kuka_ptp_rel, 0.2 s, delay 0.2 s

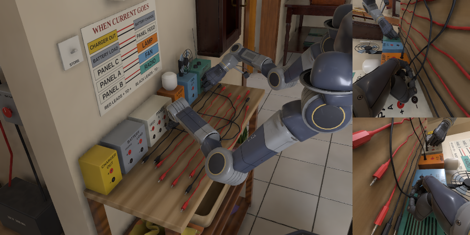R joints 31 52 7 37 46 -81 -137, 649 -405 19, 63 -7 -78, 12 99 0, 0, tips 15 36 105, 19 56 108, 6 46 63, -10 43 55, -22 42 51. L joints 11 49 -56 61 58 -43 -80, 649 -36 31, 65 -3 -76, 5 100 0, 1, tips 19 -35 107, 22 -57 108, 7 -45 63, -10 -43 55, -22 -42 51. Torso joints 553. Base. Camera 61 919 757, 43 -74 -52, -88 -46 -7

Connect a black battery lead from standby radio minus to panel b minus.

R: PTP_REL {A1 0.00, A2 -0.06, A3 0.10, A4 0.30, A5 0.16, A6 -0.06, A7 -0.11}
R: SET_thumb({thumb_x -1.4, thumb_y -5.8, thumb_z 4.4})
R: SET_index({index_x -1.3, index_y 5.7, index_z 4.6})
R: SET_middle({middle_x 0.0, middle_y 0.0, middle_z -1.1})
R: SET_little({little_x -0.3, little_y 0.0, little_z -1.2})
L: PTP_REL {A1 -0.03, A2 0.05, A3 0.02, A4 -0.02, A5 0.01, A6 -0.03, A7 0.02}
L: GRIP(0.0)
L: SET_thumb({thumb_x -0.1, thumb_y -3.2, thumb_z -2.6})
L: SET_index({index_x 0.4, index_y 1.2, index_z -0.9})
